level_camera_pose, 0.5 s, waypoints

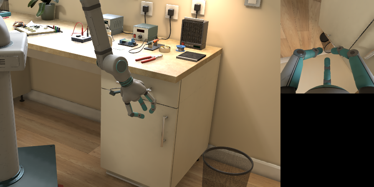R 59 671 1450, 48 84 26, 62 -54 57, 32, tips 0 -28 178, 22 12 177, -22 12 177. Camera 1267, 2 37 93, 100 -5 0
R515668612548584526562446557032t500500500i500500500m500500500

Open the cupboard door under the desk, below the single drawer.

R533693624539577551547436561038t500498501i504502501m496502501
